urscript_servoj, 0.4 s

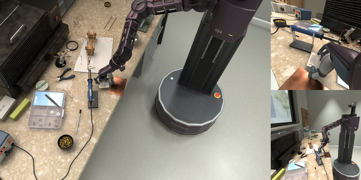R joints 24 68 -41 85 28 -46 109, 517 -479 824, 43 19 -88, 40 -92 0, 28, tips 13 12 91, 13 69 91, 5 36 56, -8 33 51, -18 33 46. Torso joints 660. Camera 1225 -118 2116, -50 -13 -86, -38 92 8
servoj([0.4165, 1.1901, -0.7183, 1.4836, 0.4822, -0.8106, 1.8992])
rq_move(168)
set_thumb([0.013, 0.012, 0.091])
set_index([0.013, 0.069, 0.091])
set_middle([0.005, 0.036, 0.056])
set_ring([-0.008, 0.033, 0.051])
set_little([-0.018, 0.033, 0.046])
set_torso([0.660])

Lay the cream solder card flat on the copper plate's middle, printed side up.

servoj([0.3991, 1.2184, -0.7082, 1.5539, 0.4783, -0.8497, 1.9325])
rq_move(213)
set_thumb([0.014, 0.017, 0.090])
set_index([0.014, 0.063, 0.090])
set_middle([0.005, 0.037, 0.055])
set_ring([-0.009, 0.035, 0.048])
set_little([-0.018, 0.035, 0.044])
